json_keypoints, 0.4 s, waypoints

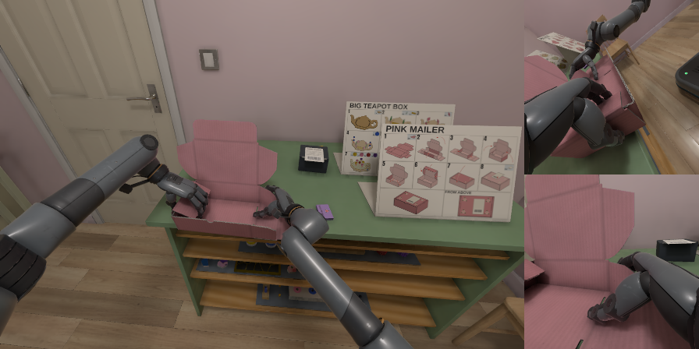R 682 -20 823, 39 67 -64, 92 -21 34, 72, tips 31 4 124, 28 93 124, 6 92 124, -16 86 121. L 639 214 836, -1 -8 -100, 10 99 -8, 51, tips 16 -15 123, 27 -86 124, 6 -78 124, -16 -85 121. Base. Camera 135 -4 1321, 82 -2 -57, -3 -100 0
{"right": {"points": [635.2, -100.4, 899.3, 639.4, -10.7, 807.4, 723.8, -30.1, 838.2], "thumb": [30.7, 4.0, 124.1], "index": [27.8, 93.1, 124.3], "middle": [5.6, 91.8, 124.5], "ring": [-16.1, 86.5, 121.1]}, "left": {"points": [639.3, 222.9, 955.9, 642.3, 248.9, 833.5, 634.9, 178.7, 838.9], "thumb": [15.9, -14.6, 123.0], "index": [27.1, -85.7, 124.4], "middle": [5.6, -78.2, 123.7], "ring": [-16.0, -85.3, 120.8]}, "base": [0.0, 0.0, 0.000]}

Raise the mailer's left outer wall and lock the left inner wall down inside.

{"right": {"points": [637.5, -102.1, 886.8, 641.1, -14.9, 791.8, 727.7, -34.2, 824.4], "thumb": [16.9, 1.3, 123.6], "index": [27.9, 91.8, 124.5], "middle": [5.6, 92.0, 124.5], "ring": [-16.4, 86.2, 121.2]}, "left": {"points": [643.2, 251.2, 950.6, 643.5, 254.5, 827.2, 637.9, 197.9, 839.4], "thumb": [21.8, -43.4, 117.0], "index": [25.2, -64.0, 122.3], "middle": [5.6, -74.9, 123.5], "ring": [-16.1, -80.5, 120.9]}}
